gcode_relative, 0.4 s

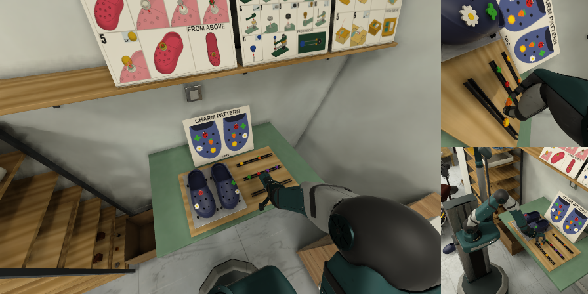R 314 486 904, 41 7 -91, 1 100 8, 11, tips 15 27 124, 16 63 126, 6 43 71. Base. Head 70 50. Camera -33 245 1618, 22 60 -77, 94 -34 0

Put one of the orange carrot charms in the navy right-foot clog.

G91 G1 X-58.5 Y12.5 Z52.2 A11.6 B5.1 C-1.0 S0.0
